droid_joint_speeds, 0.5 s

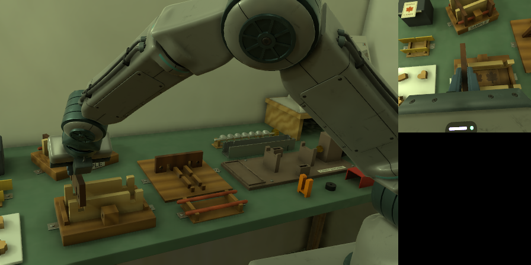R joints -90 45 -42 98 -15 22 -110, 463 489 997, 65 9 -75, 12 -99 -1, 11. Torso joints 555. Base. Camera -288 500 1377, 87 -33 -36, -32 -94 8

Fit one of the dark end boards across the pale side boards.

[0.02, 0.09, 0.00, 0.00, -0.01, -0.07, 0.04, 1.00, 0.000, 0.000, 0.000, 0.000]
